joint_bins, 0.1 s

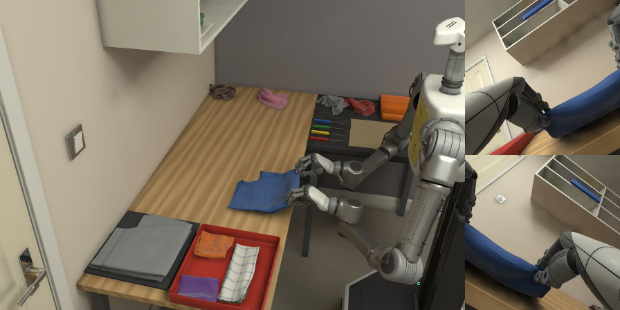R joints 4 32 -53 102 -84 -53 111, 536 -120 77, 85 7 -53, 53 0 85, 3, tips 16 36 136, 25 54 136, 7 57 136, -11 50 130. L joints 10 31 -62 101 -80 -60 109, 537 86 77, 85 -8 -53, -53 0 -85, 4, tips 16 -38 135, 27 -57 136, 6 -59 137, -11 -52 131. Torso joints 754. Base. Camera 408 1571 1195, 20 -83 -53, -97 -24 0

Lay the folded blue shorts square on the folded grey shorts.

129 128 129 130 131 129 125 0 128 128 128 128 128 128 128 128 128 128 128 128 128 128 129 130 130 129 125 0 128 128 128 128 128 128 128 128 128 128 128 128 128 128 128 128
